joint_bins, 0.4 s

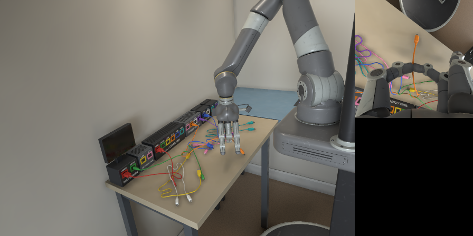R joints 47 28 61 140 -53 40 -85, 391 62 81, -2 3 -100, -55 83 4, 0, tips 0 -12 158, 30 102 174, 0 6 160, -30 102 174. Torso joints 746. Base. Camera -143 940 653, 63 -67 -40, -76 -64 -13

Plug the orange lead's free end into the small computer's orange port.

147 146 125 115 106 142 69 0 128 128 128 128 128 128 128 128 128 128 128 128 128 128 128 128
